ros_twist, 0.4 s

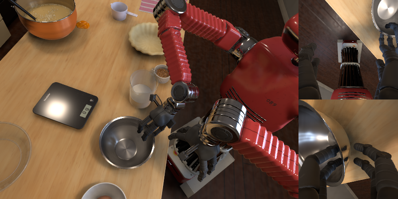R 582 -124 61, 52 0 -85, -85 0 -52, 23, tips 18 -19 146, 18 19 146, -18 20 146, -18 -20 146. L 549 39 198, 0 0 -100, 0 -100 0, 126, tips 18 74 147, 18 -74 147, -18 -74 147, -18 74 147. Camera 839 71 784, -41 -37 -83, -82 55 16

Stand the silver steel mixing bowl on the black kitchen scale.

right_twist: {linear: {x: 0.000, y: 0.000, z: 0.000}, angular: {x: 0.00, y: 0.00, z: 0.00}}
right_gripper: {position: 0.007}
right_thumb: {thumb_x: 0.000, thumb_y: 0.017, thumb_z: 0.000}
right_index: {index_x: 0.000, index_y: -0.016, index_z: 0.000}
right_middle: {middle_x: 0.000, middle_y: -0.016, middle_z: 0.000}
right_ring: {ring_x: 0.000, ring_y: 0.016, ring_z: 0.000}
left_twist: {linear: {x: 0.000, y: 0.000, z: 0.000}, angular: {x: 0.00, y: 0.00, z: 0.00}}
left_gripper: {position: 0.126}
left_thumb: {thumb_x: 0.000, thumb_y: 0.000, thumb_z: 0.000}
left_index: {index_x: 0.000, index_y: 0.000, index_z: 0.000}
left_middle: {middle_x: 0.000, middle_y: 0.000, middle_z: 0.000}
left_ring: {ring_x: 0.000, ring_y: 0.000, ring_z: 0.000}
